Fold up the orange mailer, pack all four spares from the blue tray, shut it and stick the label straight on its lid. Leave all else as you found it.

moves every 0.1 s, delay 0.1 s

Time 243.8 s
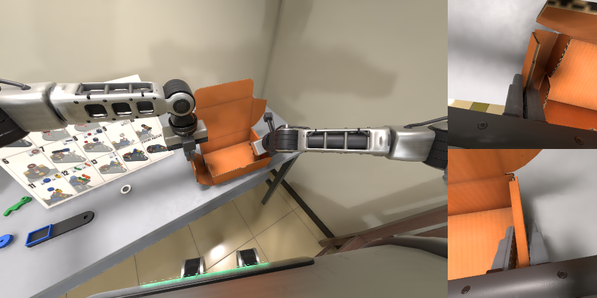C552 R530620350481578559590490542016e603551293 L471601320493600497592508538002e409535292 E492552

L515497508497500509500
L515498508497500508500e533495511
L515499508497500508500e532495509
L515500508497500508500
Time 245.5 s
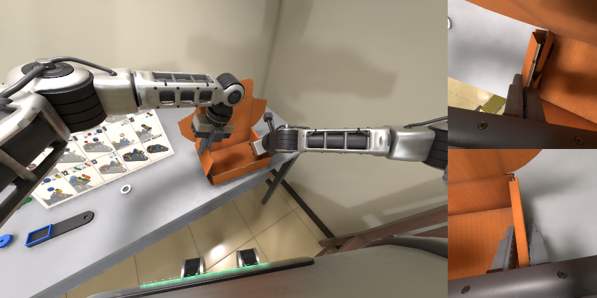C552 R530620350481578559590490542016e603551293 L479599323461591484584542535002e439533300 E492552

L491498499500500500540
L491486499503500493514
L490476498505500487500
L488474497506500484496
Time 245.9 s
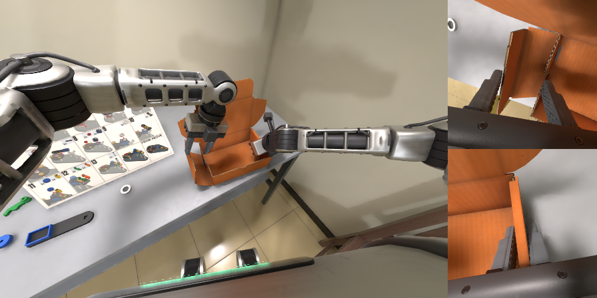C552 R530620350481578559590490542016e603551293 L475595322466593486586537536055e433532299 E492552

L487479497506500484494e453486486
L486488496506500484500
L484495495506500484500
L483500495506500484500
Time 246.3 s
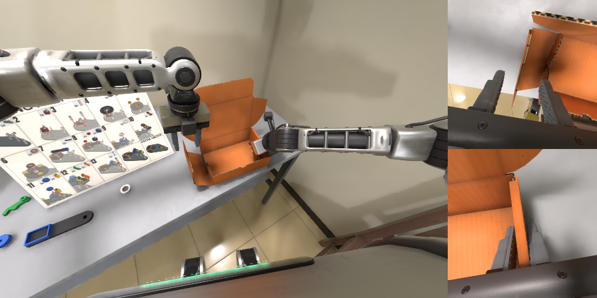C552 R530619350481578559590490542016e603551293 L470587320489599496592512538049e413526294 E492552

L483503495505500484500
L483504495505500484500
L483505495506500484497
L483507495506500483500
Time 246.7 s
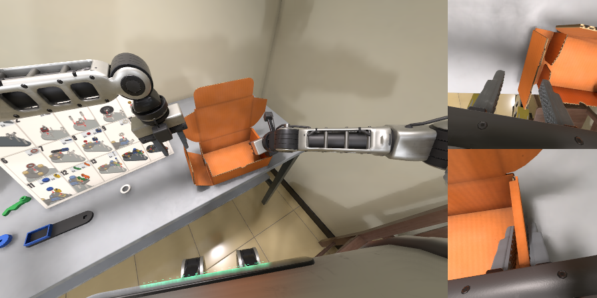C552 R530619350481578559590490542016e603551293 L462587317513599506592486538048e394529282 E492552

L484510495506500483500
L486514496506500484500
L487519496506500484500
L487523497506500484500
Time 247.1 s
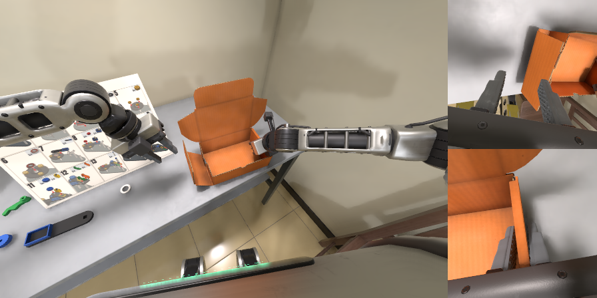C552 R530619350481578559590490542016e603551293 L456592314536592515585461535046e380536265 E492552

L488523497506500485500
L493515499504500491500
hold
hold
